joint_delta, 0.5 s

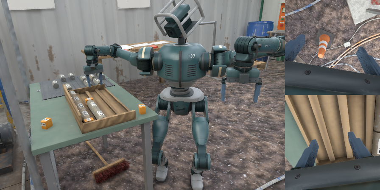R joints 81 130 -68 123 -77 100 -45, 158 -522 97, -1 0 -100, 64 -77 0, 64. L joints 121 46 -106 91 111 -97 43, 479 252 163, 0 0 -100, 0 100 0, 110. Torso joints 243. Base. Camera 1330 62 507, -90 -22 -37, -22 98 -5

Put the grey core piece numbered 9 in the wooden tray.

R501501499500500500499500 L500500500501500500501500 B416456501
